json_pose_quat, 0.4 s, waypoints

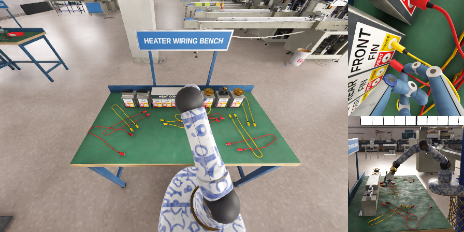R 677 4 37, 46 -3 -89, -89 4 -46, 14, tips 0 27 98, 10 -2 141, -7 -1 141. Base. Head 0 49. Camera 18 151 711, 66 0 -75, 0 -100 0
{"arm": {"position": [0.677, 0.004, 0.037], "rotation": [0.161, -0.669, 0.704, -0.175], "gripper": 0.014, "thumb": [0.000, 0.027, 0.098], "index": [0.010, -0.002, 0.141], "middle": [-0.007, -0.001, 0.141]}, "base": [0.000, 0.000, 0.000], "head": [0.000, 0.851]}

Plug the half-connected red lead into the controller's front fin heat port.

{"arm": {"position": [0.688, 0.005, 0.038], "rotation": [0.149, -0.675, 0.704, -0.162], "gripper": 0.000, "index": [-0.002, -0.002, 0.136], "middle": [0.004, -0.004, 0.134]}}
